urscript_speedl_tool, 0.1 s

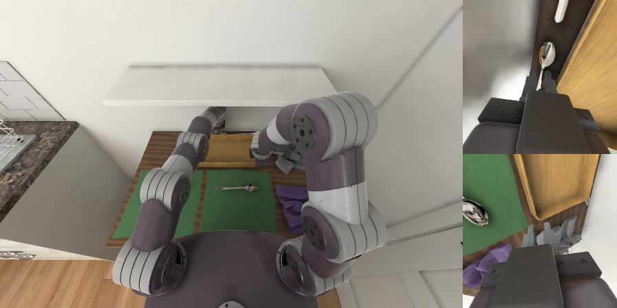R 129 591 436, 15 90 41, 1 -41 91, 18. L -92 666 675, -14 93 34, 0 35 -94, 17. Base. Head 0 52. Camera 694, 0 79 61, 100 0 0

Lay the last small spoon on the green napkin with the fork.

speedl(in_tool([0.000, 0.000, 0.000, 0.00, 0.00, 0.00]), a=5) # right
rq_move(205) # right
speedl(in_tool([-0.001, 0.005, 0.018, 0.00, 0.00, 0.00]), a=5) # left
rq_move(210) # left
set_base([0.000, 0.000, 0.00])
set_head([0.00, 0.00])
